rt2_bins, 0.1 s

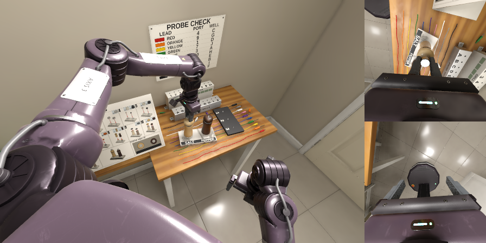R 371 -56 165, 0 0 -100, 0 -100 0, 110. L 576 302 179, 0 0 -100, 45 89 0, 23. Base. Head 33 49. Camera 121 44 756, 54 36 -76, 55 -84 0

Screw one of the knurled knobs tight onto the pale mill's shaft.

0 128 128 128 128 128 128 0 128 128 128 127 129 88 222 128 128 128 128 128
